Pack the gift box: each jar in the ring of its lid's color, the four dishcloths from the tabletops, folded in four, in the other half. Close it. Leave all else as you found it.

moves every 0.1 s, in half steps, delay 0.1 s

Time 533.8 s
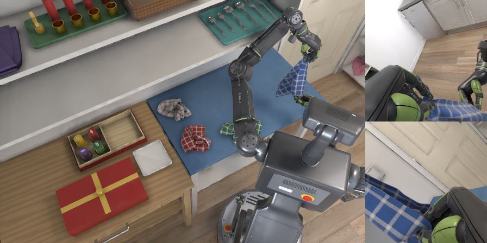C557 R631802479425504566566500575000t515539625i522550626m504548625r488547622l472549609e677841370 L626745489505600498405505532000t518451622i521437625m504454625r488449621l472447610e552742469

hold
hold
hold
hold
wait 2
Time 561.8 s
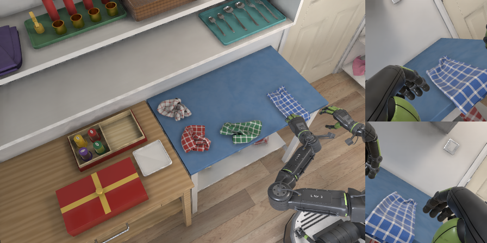C557 R669826459461579547463440570061t515509624i521584625m504585625r487584622l473587609e754769457 L628826449504591542520540411061t515491624i521415626m504416625r487415622l473413610e584788347

R508524508520490511500e517542496 L513524489532498512500
R510522509520490511500e528554492 L512524491532496512500
R510526509520490511500e531556491 L514524493532496512500
R510526509520490513500e529554488 L512526493532496512500
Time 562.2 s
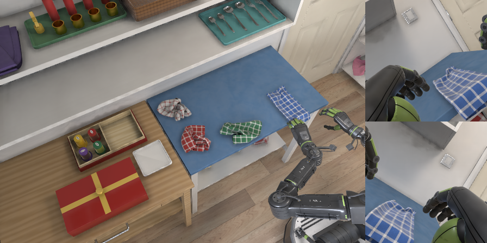C557 R670831462451568555463427557061t515509624i521584625m504585625r487584622l473587609e758777456 L631831447495578562518562423061t515491624i521415626m504416625r487415622l473413610e586799342

R508526508522490513500e527550488 L510526494532496512500
R508526508522490511500e528552484 L510528494532498512500
R508526508520490511500e524548483 L512528494532498512500
R508526508520490511500e521544482 L512528493530496511500
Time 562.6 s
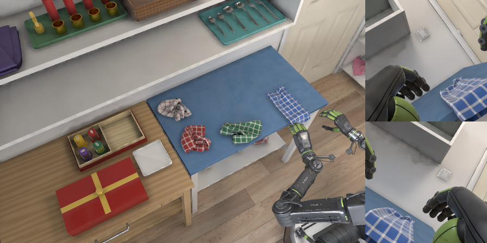C557 R671836463443556560465417544061t515509624i521584625m504585625r487584622l473587609e764788453 L632835447489564576514577438061t515491624i521415626m504416625r487415622l473413610e592811337

R508522508518492510500e514538485 L512524494526496510500
R506520508515492508500e511530486 L509520496522498509500
R505512505511494507500e509522490 L505512497519498506500
R504508501507496504500e506516491 L503508497514498503500
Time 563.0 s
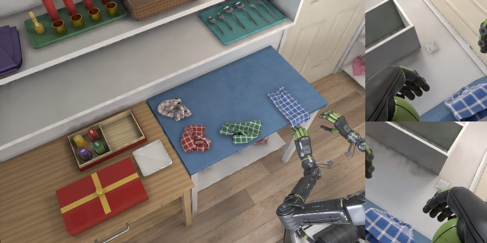C557 R672841466435543562469410530061t515509624i521584625m504585625r487584622l473587609e768796450 L634841446483545588508589456061t515491624i521415626m504416625r487415622l473413610e598819337

R502504499503498503500 L503504497506500501500
hold
L500500498
hold
hold
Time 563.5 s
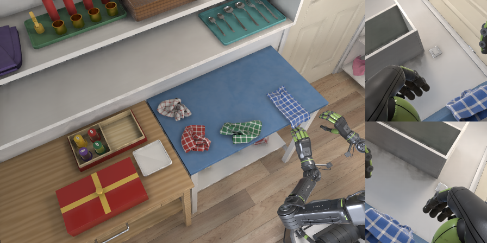C557 R673842466433541562470409527061t515509624i521584625m504585625r487584622l473587609e769798449 L635842446482541589507591460061t515491624i521415626m504416625r487415622l473413610e600820337

hold
hold
L498498500
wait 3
R494512501509500504500 L505510505509500506500
R484528500519502508500 L509524512518500510500
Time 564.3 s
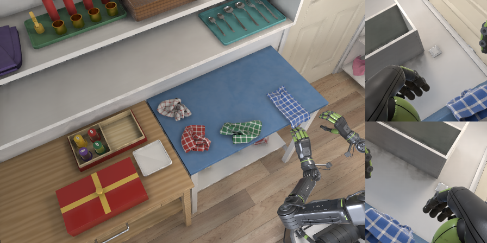C557 R673842466433541562470409527061t515509624i521584625m504585625r487584622l473587609e769798449 L634842446482541589507591460061t515491624i521415626m504416625r487415622l473413610e600820337

R477538501524502514500 L516536518524500512500
R475540500527500517500 L518538521527498515500
R475540502529500515500 L519538523527500515500
R474538504525500514500 L518536527525500514500
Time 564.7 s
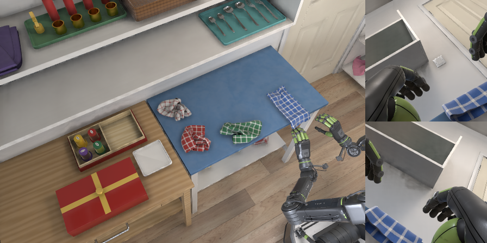C557 R668849467430524568479403512061t515509624i521584625m504585625r487584622l473587609e759809444 L636848450478524595498597475061t515491624i521415626m504416625r487415622l473413610e608826344

R473532508522500513500 L516528530524500514500
R475526513518502510500 L515524532518500510500
R478518513515502508500 L512516529513500507500
R486512509509500504500 L510510521509500504500
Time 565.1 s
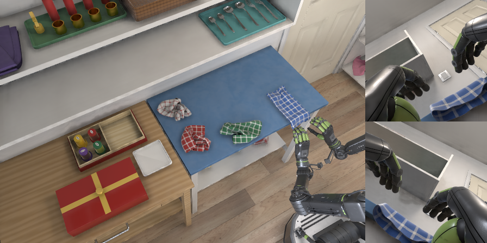C557 R663855468429506570487401496061t515509624i521584625m504585625r487584622l473587609e746819435 L640854456478506597489599491061t515491624i521415626m504416625r487415622l473413610e620831355

hold
R500500500502502500500 L502500500
hold
hold
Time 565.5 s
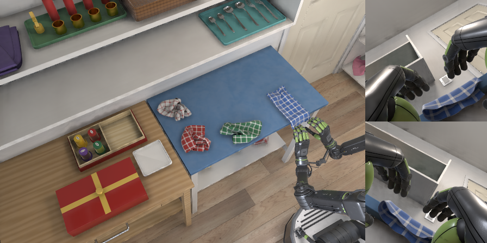C557 R660857470429500570491401490061t515509624i521584625m504585625r487584622l473587609e741822431 L641856460478500597487599497061t515491624i521415626m504416625r487415622l473413610e625832360

Rt500496500i500504500m500504500r500504500l500501500 L500498500t500504500i500496500m500496500r500496500l500498500
R499496504 L499496504
R498496508 L498494508t500503500l500498499
R496496509l500501500 L496494509l500498499
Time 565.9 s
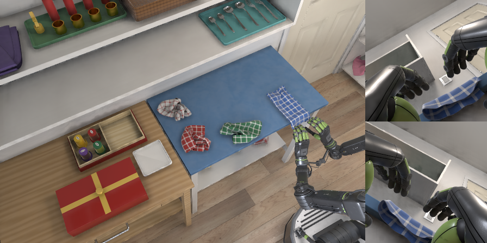C557 R660857470429500571490401490066t515507624i521587625m504587625r487587622l472588609e741822431 L641856460478500597487599497066t515494624i521412626m504413625r487412622l472411609e625832360

R496496509 L496494509
R496496507l500502499 L496494507
R496496507 L498494508
R496496509 L498494510
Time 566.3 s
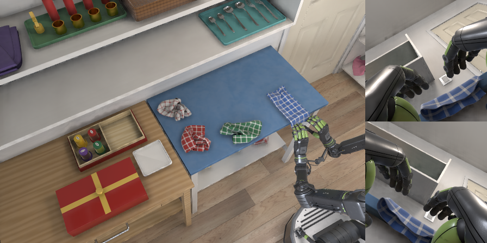C557 R659856473429500571491401490068t515505624i521588625m504588625r487588622l472589609e739822431 L640855462478500597487599497068t515495624i521411626m504412625r487412622l472409608e626831362

R496496509l500499500 L496494509
R496496507l501498501 L496494509
R498496508 L496494507
R498494510 L498494508
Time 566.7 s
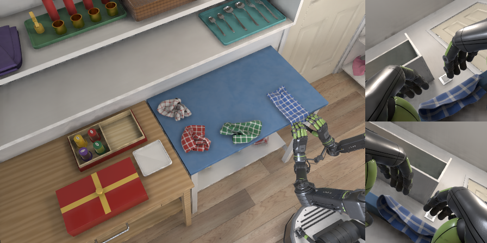C557 R658856475429500571490401490068t515505624i521588625m504588625r487588622l472589609e738822430 L639854465478500597487599497068t515495624i521411626m504412625r487412622l472409608e626831363

R496494509l500502500 L496494507
R496496509 L496494507
R496496507 L496496507
R496496507 L498496508
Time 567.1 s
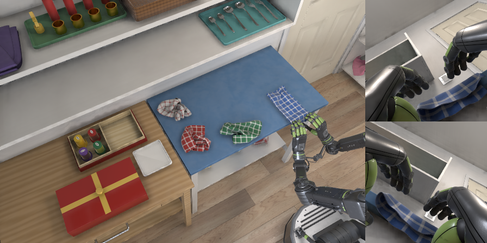C557 R657856477429500571491401490068t515505624i521588625m504588625r487588622l473589609e736822430 L638853467478500597487599497068t515495624i521411626m504412625r487412622l472409608e627830365

R494494509 L496494507
R496494509 L496492507
R496494507 L497492505
R499492504 L497490503
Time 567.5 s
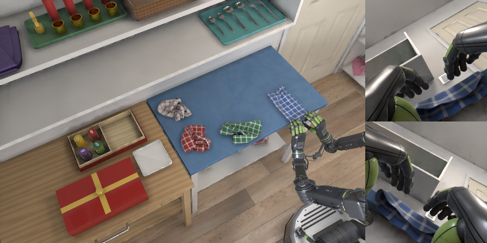C557 R656855479429500571491401490068t515505624i521588625m504588625r487588622l473589609e735822429 L637852469478500597487599497068t515495624i521411626m504412625r487412622l472409608e627829366

R500488500 L500488500
R502486499 L500486498
R502486499 L500486498
R501486496 L500488498
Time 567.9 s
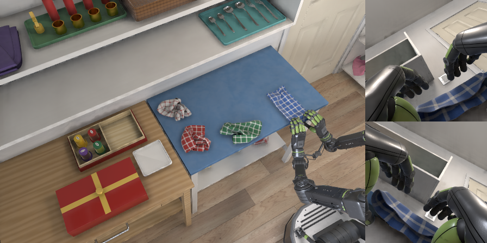C557 R655853480429500571490401490068t515505624i521588625m504588625r487588622l473589609e736821431 L637851469478500597487599497068t515495624i521411626m504412625r487412622l472409608e626829366

R501486494 L503488497500500502500
R503486495 L503488495
R504488493 L501488494
R504488491 L503490495
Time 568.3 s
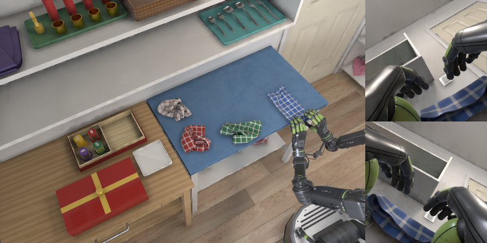C557 R656851479429500571490401490068t515505624i521588625m504588625r487588622l473589609e738819434 L637848469477500597486599496068t515495624i521411626m504412625r487412622l472409608e623828364

R504488491 L503490495
R504488493 L504490493
R506490493 L502490492
R506490491 L503490495
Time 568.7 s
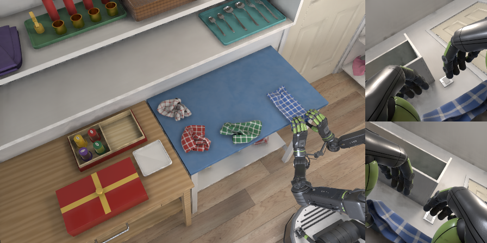C557 R656849478429500571490401490068t515505624i521588625m504588625r487588622l473589609e741817436 L638847468477500597486599496068t515495624i521411626m504412625r487412622l472409608e622828363

R504488491 L503490495
R504488491 L503492495
R504488493 L501492494
R504488493 L503492495
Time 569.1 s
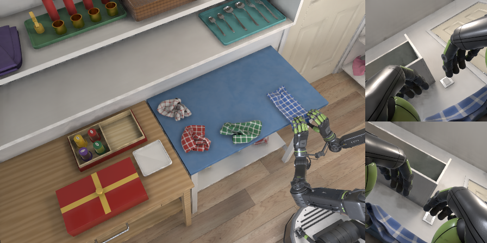C557 R657847476429500571490401490068t515505624i521588625m504588625r487588622l473589609e743816437 L638845467477501597486599496068t515495624i521411626m504412625r487412622l472409608e620828362

R503492495 L503494495
R503496497
L500496498
hold
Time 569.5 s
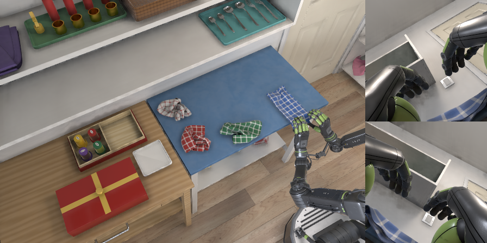C557 R658846475429500571490401490068t515505624i521588625m504588625r487588622l473589609e744815438 L638845466477501597486599496068t515495624i521411626m504412625r487412622l472409608e620828361

Rt500506500i500494500m500495500r500495500l499498500 Lt500494500i500504500m500505500r500505500l500504501
R500500498l499497500 L500500498l500508501
R500502498i500494500m500495500r500495500l499498500 L500502498t500494500i500504500m500505500r500505500
R502502499t500505500i500495500m500495500r500495500l499501499 L500502498t500495500i500504500m500505500r500505500l500505500
R502502499t500504500i500495500m500495500r500495500l499503498 L500502498t500496500i500504500m500505500r500505500l500504500
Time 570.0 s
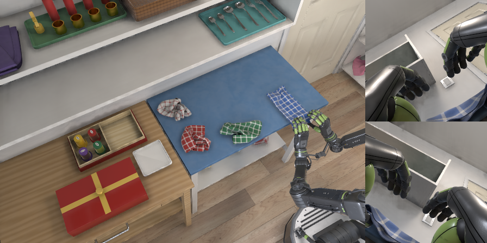C557 R658846475429500571490401490058t515510624i521582625m504584625r487584622l473583611e744816438 L638845466477500597486599496058t515489624i521415626m504416625r487416622l472417609e620828361

R502502499t500504500i500495500m500495500r500495500l499503498 L500504498t500496500i500504500m500505500r500505500l500504500
R500502498t500504500i500495500m500495500r500495500l499508498 L500504498t500496500i500505500m500505500r500505500l500504500
R500502500t500504500i500495500m500495500r500495500 L500502498t500496500i500505500m500505500r500505500l500504500
R500502500t500504500i500495500m500495500r500495500 L499502498t500496500i500505500m500505500r500505500l500504500
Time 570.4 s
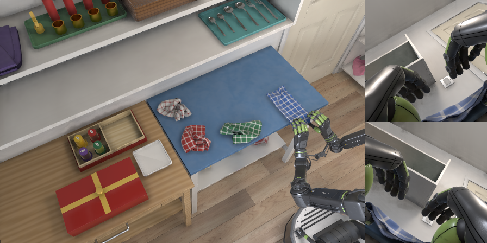C557 R658847475429500571490401490048t515515624i521576625m504578625r487578622l473583611e744816438 L638846466478500597486599496048t515485624i521420626m504422625r487422622l472421609e620828361

R502502499t500504500i500496500m500495500r500495500l500503499 L499502498t500496500i500506500m500505500r500505500l500504500
R502502499t500504500i500496500m500495500r500494500 L500502498t500496500i500506500m500505500r500505500l500504500
R502502499t500504500i500496500m500495500r500494500 L500504498t500496500i500506500m500505500r500505500l500505500
R502502499t500504500i500496500m500495500r500494500 Lt500496500i500506500m500505500r500505500l500505500
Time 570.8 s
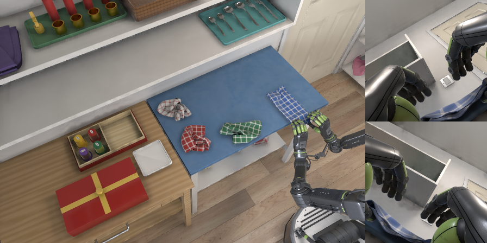C557 R658848476429500571490401490037t515519624i521571625m504572625r487571622l472590609e743817437 L638847466478500597486599496037t515480624i521427626m504429625r487428622l472426609e621828362

R502504499t499504500i500496500m500495500r500494500 L500502498t500496500i500506500m500505500r500505500l500505500
Rt499504500i500496500m500495500r500494500 L500502498t500496500i500506500m500505500r500505500l500505500
R502502499t500504500i500496500m500495500r500494500 L499504498t500496500i500506500m500505500r500505500l500505500
R502502499t500504500i500496500m500495500r500494500 L499502498t500496500i500506500m500505500r500505500l500505500
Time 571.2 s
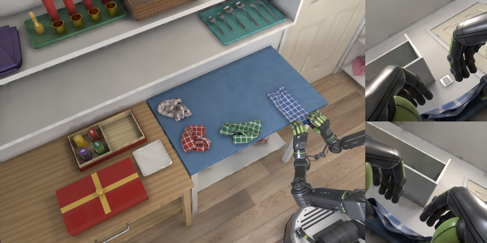C557 R658849476429500571491401490027t515524624i521566625m504566625r487564622l472590609e743817436 L638848466478500597486599496026t515476624i521434626m504435625r487434622l472432609e621829362

R502504499t500504500i500496500m500495500r500494500 L500502498t499496500i500506500m500505500r500505500l500506500
Rt500504500i500496500m500495500r500494500 L500502498t499496500i500506500m500505500r500505500l500506500
R500502500t500504500i500496500m500495500r500494500 L500502498t500495500i500506500m500505500r500505500l500506500
R500502500t500504500i500495500m500495500r500494500 L500502498t500495500i500507499m500505500r500505500l500506500
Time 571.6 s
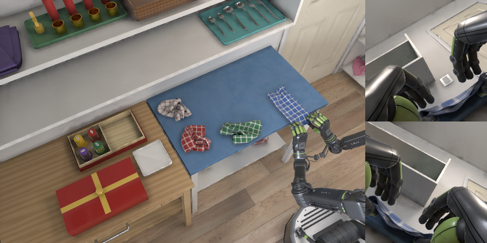C557 R659850476429500571490401490017t515528624i521561625m504559626r487557622l472590609e743818436 L637849466478500597486599496015t515471624i521441626m504441625r487440622l472439609e622829362

R502502499t500504500i500495500m500495500r500494499 L500504498t500495500i500507499m500505500r500505500l501506500
R502502499t500504500i500495500m500494500r500494499 L499504496t500495500i500506499m500505500r500505500l501506500
R502502499t500504500i500495500m500494500 L501502496t500495500i500504500m500505500r500506500l501506500
R500502498t500504500i500495500m500494500 L500502498t500495500i500504499m500506500r500506500
